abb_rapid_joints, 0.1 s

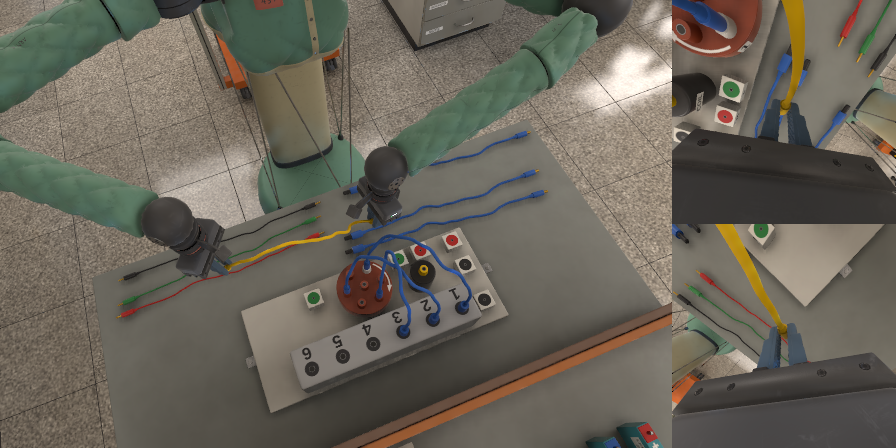R joints 95 70 -103 121 -92 69 -5, 666 -343 1044, 13 18 -97, 82 -57 1, 11. L joints 95 33 -109 116 -95 66 3, 654 17 973, 2 -11 -99, -98 -18 0, 12. Torso joints 758. Base. Camera 1082 -183 1952, -42 10 -90, 35 93 -6
T_ROB_R: MoveAbsJ [95.3,70.2,-102.6,121.2,-92.3,69.4,-4.7], vmax, fine, tool0;
T_ROB_R: g_MoveTo 11.2;
T_ROB_L: MoveAbsJ [94.6,33.5,-109.4,116.1,-95.2,66.5,3.1], vmax, fine, tool0;
T_ROB_L: g_MoveTo 12.4;
Set_torso [758.0];
Set_base [0.0,0.0,0.0];

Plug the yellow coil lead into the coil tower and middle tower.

T_ROB_R: MoveAbsJ [96.7,68.8,-103.6,124.2,-94.9,61.4,6.1], vmax, fine, tool0;
T_ROB_R: g_MoveTo 0.5;
T_ROB_L: MoveAbsJ [94.2,37.9,-107.7,116.4,-94.1,63.0,-0.8], vmax, fine, tool0;
T_ROB_L: g_MoveTo 0.3;
Set_torso [752.0];
